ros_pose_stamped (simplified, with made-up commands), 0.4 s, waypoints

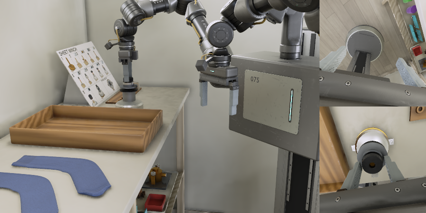R 276 -630 159, 0 0 -100, -67 -74 0, 50. L 314 -43 169, 0 0 -100, 0 -100 0, 110. Base. Camera 1045 721 468, -55 -79 -27, -82 57 -2
right_pose: {position: {x: 0.2758, y: -0.6300, z: 0.1587}, orientation: {x: 0.932, y: -0.361, z: -0.002, w: 0.001}}
right_gripper: {position: 0.0501}
left_pose: {position: {x: 0.3136, y: -0.0434, z: 0.1686}, orientation: {x: -1.000, y: 0.000, z: 0.000, w: 0.000}}
left_gripper: {position: 0.1100}
base: {forward: 0.0000, left: 0.0000, turn_left: 0.000}

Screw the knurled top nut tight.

right_pose: {position: {x: 0.2757, y: -0.6299, z: 0.1596}, orientation: {x: 0.995, y: 0.095, z: -0.002, w: 0.000}}
left_pose: {position: {x: 0.3136, y: -0.0436, z: 0.1686}, orientation: {x: -1.000, y: 0.000, z: 0.000, w: 0.000}}
base: {forward: 0.0000, left: 0.0000, turn_left: -0.001}
